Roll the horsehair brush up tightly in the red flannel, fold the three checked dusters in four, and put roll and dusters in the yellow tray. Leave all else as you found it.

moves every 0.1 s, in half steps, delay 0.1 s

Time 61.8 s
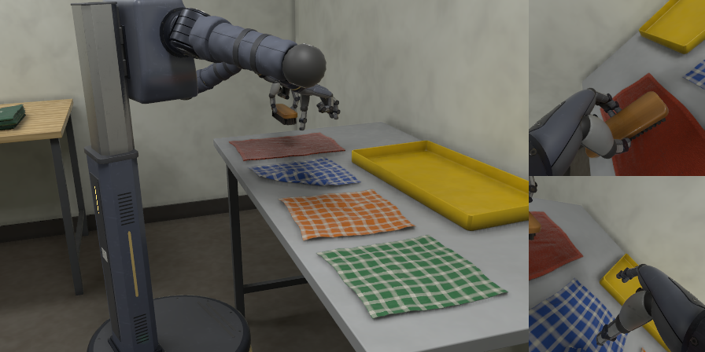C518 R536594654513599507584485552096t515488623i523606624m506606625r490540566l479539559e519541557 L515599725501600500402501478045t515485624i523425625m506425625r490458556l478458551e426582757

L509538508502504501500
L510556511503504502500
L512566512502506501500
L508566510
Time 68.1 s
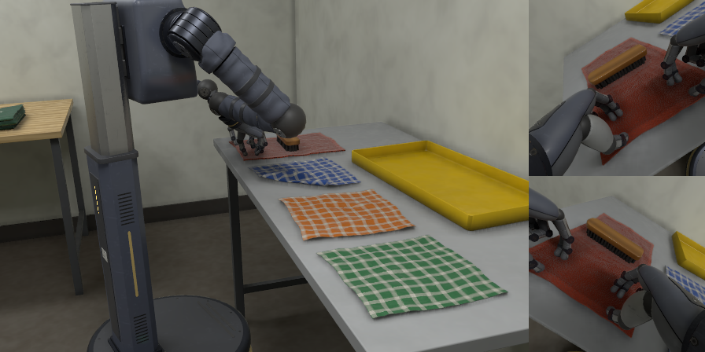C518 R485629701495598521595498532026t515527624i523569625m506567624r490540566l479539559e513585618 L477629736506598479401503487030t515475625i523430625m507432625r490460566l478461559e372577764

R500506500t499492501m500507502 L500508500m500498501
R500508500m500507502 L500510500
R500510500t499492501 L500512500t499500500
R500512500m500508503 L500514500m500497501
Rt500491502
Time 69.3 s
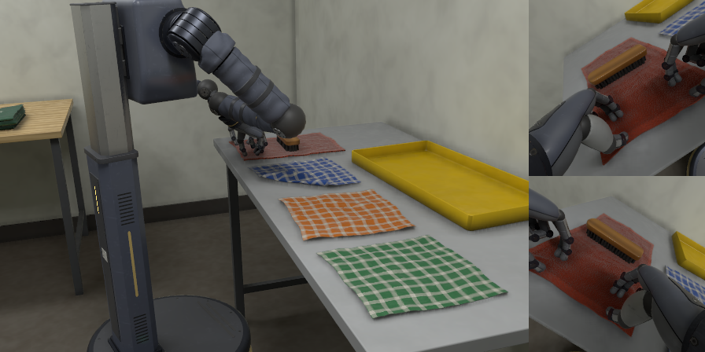C518 R485629700495598521595498532021t515529625i523564626m506565625r490540566l479539559e513585618 L477629736506598479401503487023t516472624i523434625m507434625r490460566l478461559e373577764

Rt500506500i500495500m500495500 L502504501t499496500i500504500m500505500
R504504500i500495500m500495500 L504504500t499496500i500504500m500505500
R506504501t499505500i500494500m500495500 L504504500t499496500i500504500m500505500
R506504501t499506500i500494500m500495500 L504504500t500495500i500504500m500505500
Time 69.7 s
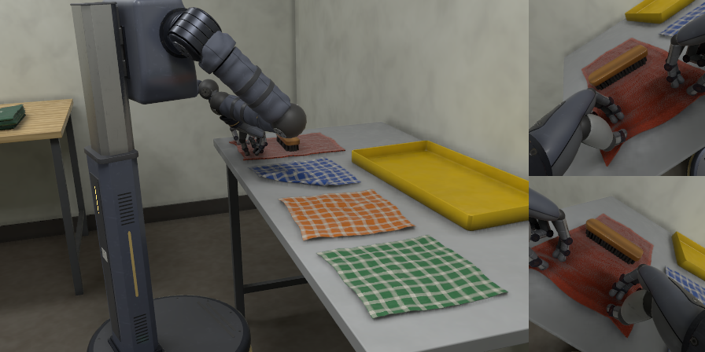C518 R486629701495598521595498532011t516534625i523559626m506560625r490540566l479539559e513585618 L478629736506598479401503487015t515468625i523439625m507439625r490460566l478461559e373578764

R506504501t499506499i500494499m500495500 L504504500t500495500i500504500m500505500
R506504501t500506499i500494499m500495500 L504504500t500495500i500505500m499505500
R506504501t500506499i500495500m500495500 L504504500t500495500i500505500m499505500
R506504501i500495500m500495500 L504506500t500494500i500505500m500505500
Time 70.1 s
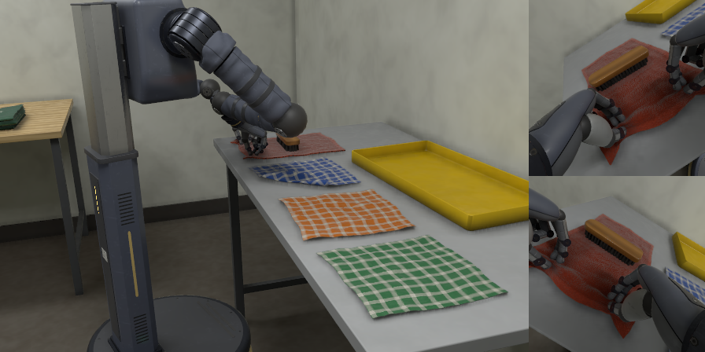C518 R487629701495598521595498532001t515538625i524553626m506554625r490540566l479539559e514584618 L479629736506598479401503487004t516463625i524445626m506444626r490460566l478461559e375578764

R506506501t500504500i500494499m500495500 L506506501t499494500i500505500m500505500
R506506501t499502499m500495500 Lt499492499i500506500m500505500
R506502501m500495500 L504502500t499496499i500506499m500506500
R508492502t500506498m500499499 L508492502t499494498i500503499m500502499
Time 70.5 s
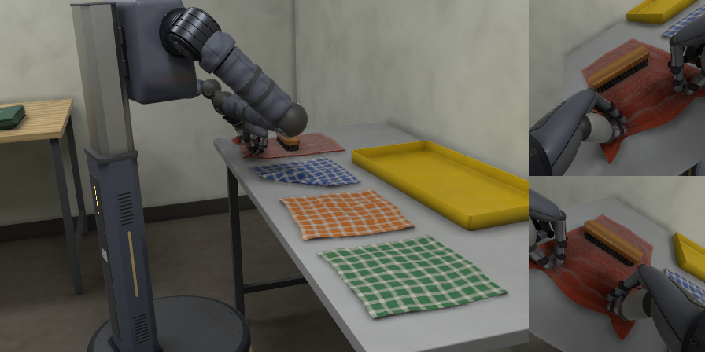C518 R488629702495598521595498532000t515535626i525549625m507551626r490540566l479539559e514584617 L480629737506598479401503487000t516463626i524449626m506447626r490460566l478461559e376579764

R510478504t501522493i497492497m499493496r500500499l500500499e511486505 L510478504t501477492i497509496m499509495r500499498l501500499
R511468502t504536484i494485493m498487491r500500497l500500497e513484506 L511468502t503462482i495515493m498515490r500500497l501500497
R509468501t506544475i492481490m497481488e511488505 L509468501t505453474i493521490m498521487r500500497
R503482499m497480487r500500497l501500497e505494503 L504482500t505455474i494521489r500500497l501500497
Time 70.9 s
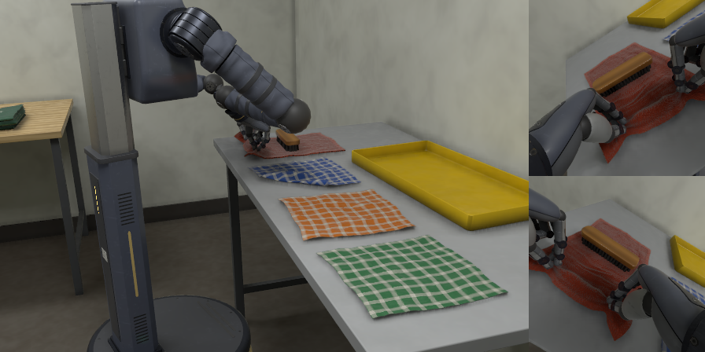C518 R490623702495598521595498532000t515541625i523544624m507552626r490540563l479539557e516581618 L482623737505598479401503487000t516460625i523452625m507447626r490460564l479461557e378578765

R500494500r500500497l501501498 Lr500500497
Rl501501498 Li495515492m498521487r500500497l500500498
Rr500500497l500500498 L500500500r500500497l500500498
Rt506541475m497479487l500500498 Ll500500498
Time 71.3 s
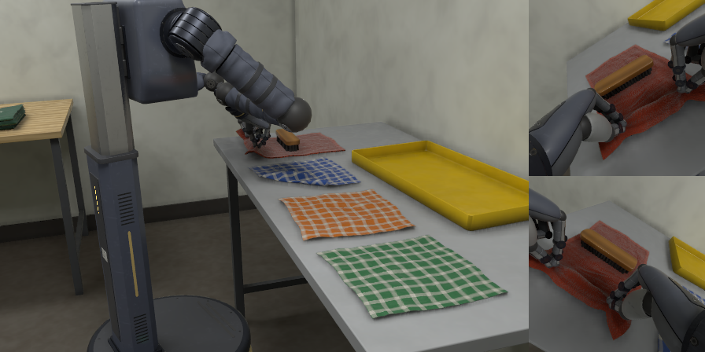C518 R490622702495598521595498532000t515541624i523544624m507552626r490540560l479540554e516581618 L483622737505598479401503487000t516459625i523454624m506447626r490460560l479461554e378578765

Rr500501497l500500498 Lr500499497l500499498
Rl500501498 Ll500499498
R503496499t506541476 L502496501
R512480503r499501499l500501499 L512480503r500499499l500499499
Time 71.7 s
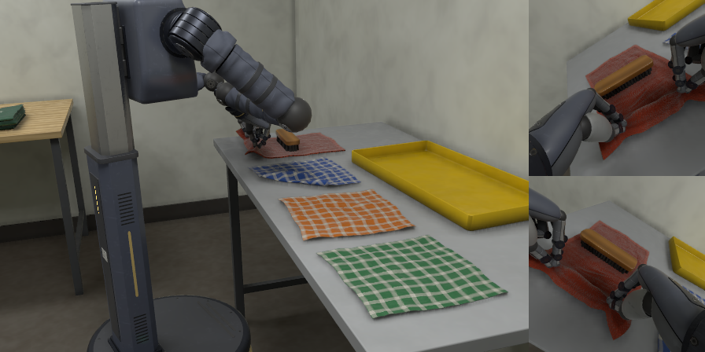C518 R490622702495598521595498532000t515541624i523544624m506552626r491541558l479541552e517581618 L483622737505598479401503487000t516459625i523454624m506447626r490459557l479460552e378578765

R525464506499500502500r499501499l500501499 L526462507501500503500l500499499
R534452507 L536450510
R541448506500500504500r500501499 L542448512500500504500r499499499
R549450509499500506500e529464494 L548450513499500506500
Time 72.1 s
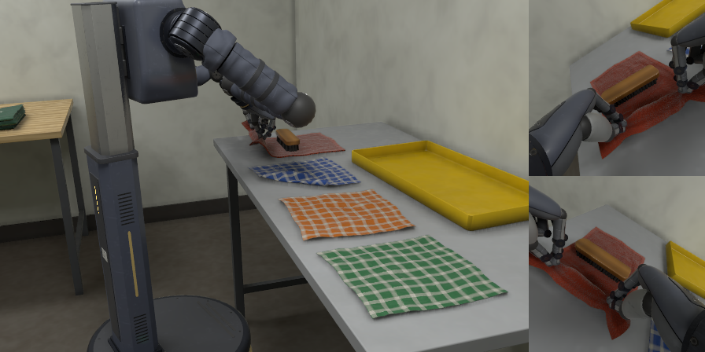C518 R498611704492598521595500532000t515541624i523544624m506552626r490542556l478542551e520576618 L491611740503598478401500487000t516459625i523454624m506447626r490458556l478459551e387577768

R552456511498500508500r500502499e528462493 L554456515499500509500r499499499
R560466513495500511500e522468490 L561468516500500512500r500499499
R566478515496500514500e519472488 L566478515499500513500
R569490514496500514500e516476489 L569488514498500515500
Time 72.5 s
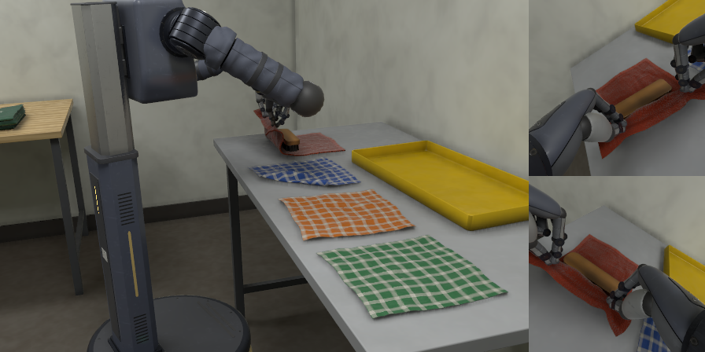C518 R510605706485597518594508532000t515542624i523544624m506552626r490543556l478542551e526569616 L503605742495597477401492488000t516459625i523454624m506447626r490457556l478458551e405577768

R569502514494500513500e512480491 L569500517498498515500
R568516516496500514500e508488495 L568516516499498513500
R563528515496500514500e504494498 L562528514499500513500
R554538512495500516500 L554538512498500515500
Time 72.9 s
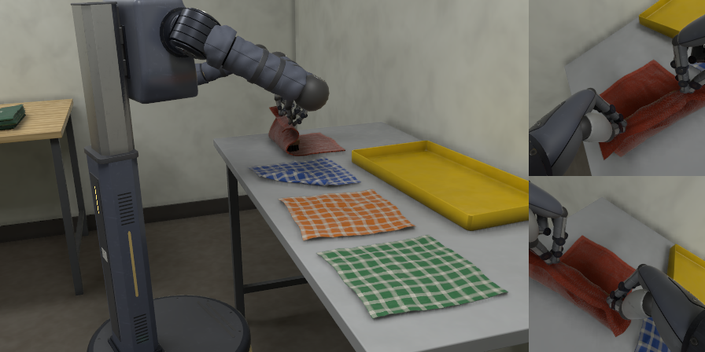C518 R525609710473595514592521532000t515542624i523544624m506552626r490543556l478542551e528566615 L518609746482595475403479488000t516459625i523454624m506447626r490457556l478458551e423575765

R543544510496500514500 L543544510498500515500
R529542506495502511500 L531542507500500512500
R518532504498502508500 L520532505502500508500
R508518502498500503500 L510516504
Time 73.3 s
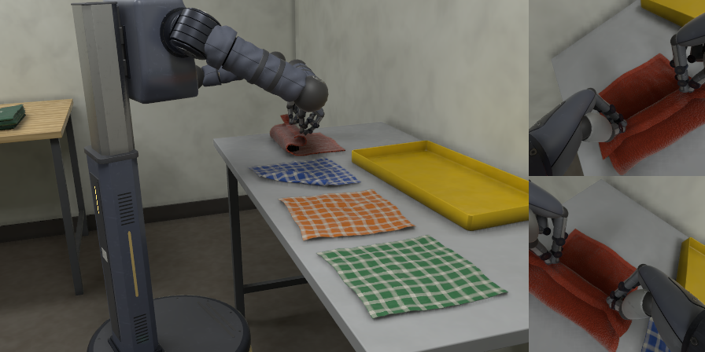C518 R531617711465593511590530531000t515542624i523544624m506552626r490543556l478542551e527567617 L524617747474593475405470488000t516459625i523454624m506447626r490457556l478458551e434574760

R503506499
hold
hold
hold
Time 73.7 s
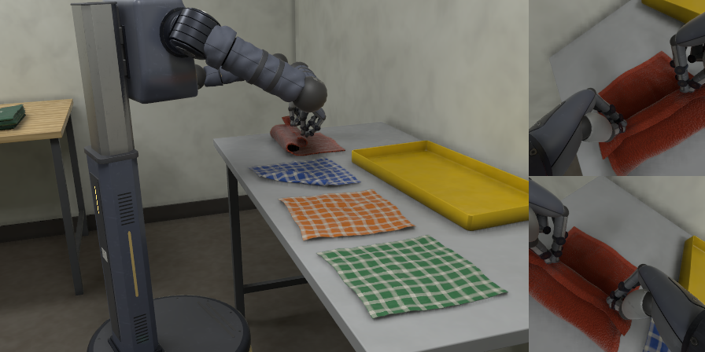C518 R531617711466593511590530531000t515542624i523544624m506552626r490543556l478542551e527567617 L524617747474593475405471488000t516459625i523454624m506447626r490457556l478458551e434574760

Rt506539477i494486492m498481488 Lt505459476i495514492m498520488
Rt503520492i499500500m499497497r500498502l500499501 Lt502479491i499499500m500503497r500501502l500501501
Rt500480503i504529506m501528503r500496504l501498505 Lt499519502i502470505m501473502r500501504l501502506
Rt501455501i502548503m500546500r500499506l500499505 Lt499541501i503452502m500455500r500502508l501502505
Rt500445499i500552498m500544498r500499505l500499504 Lt499549500i503454499m499457498
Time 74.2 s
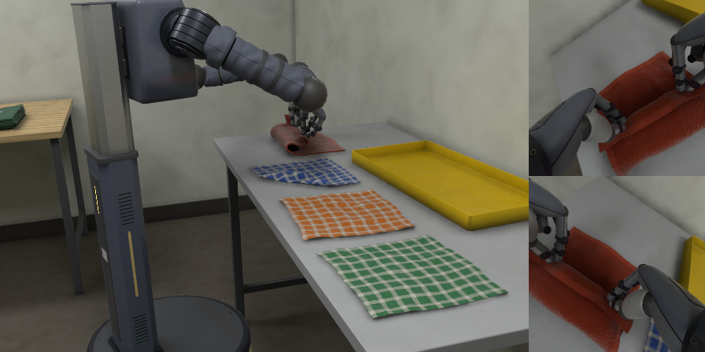C518 R531617711466593511590530531052t515515627i526579630m507586628r490541561l478540555e527567617 L524617747474593475405471488052t515483628i526418629m507414628r490459562l479461556e434574760

Rt500465497i498527497m500525497 Lt500535497i498473497m499475497r500500504l500500502
Rt500487497i498516496m500508498r500500502l500500502 Li497488497m500492498r500500502l500500502
Rt500499500i499506498m500501500r500500502 Lt500505499i498496499m500499500r500500502
Rr500500502 Ll500500502
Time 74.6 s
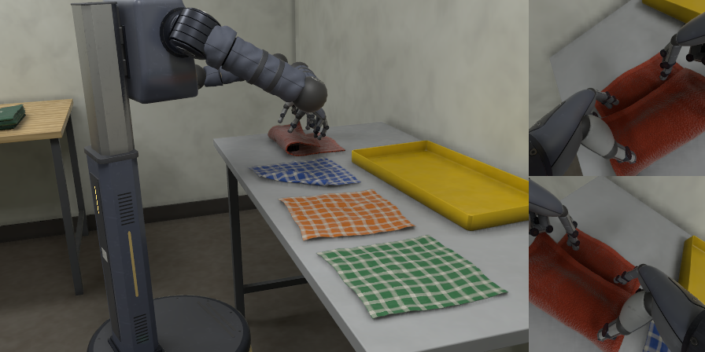C518 R531617711466593511590530531091t515493624i524596627m506601625r490541563l478540558e527567617 L524617747474593475405471488093t515507624i524400625m506399625r490460565l478461558e434574760

Rr500500502l501500501
Rr500500502 Lr500500501
Ll501500501
R500500500501500498500l500499501 L500500500499500497500
R502500504505500489500 L504502498500500488500
